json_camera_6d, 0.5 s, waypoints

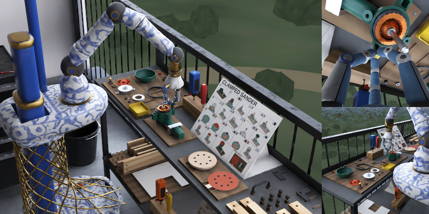R 59 -25 2397, -3 85 53, -48 -48 73, 5, tips 0 -8 146, 11 5 147, -10 5 147. Base. Camera 1298, 0 -86 -50
{"arm": {"position": [0.059, -0.025, 2.397], "rotation": [-0.875, 0.234, -0.424, -0.483, -0.480, 0.733], "gripper": 0.005, "thumb": [0.000, -0.008, 0.146], "index": [0.011, 0.005, 0.147], "middle": [-0.010, 0.005, 0.147]}, "base": [0.000, 0.000, 0.000]}

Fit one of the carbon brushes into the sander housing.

{"arm": {"position": [0.057, -0.025, 2.399], "rotation": [-0.875, 0.235, -0.423, -0.483, -0.478, 0.734], "gripper": 0.000, "thumb": [0.000, -0.005, 0.144], "index": [-0.002, 0.003, 0.140], "middle": [0.002, 0.003, 0.141]}, "base": [0.000, 0.000, 0.000]}
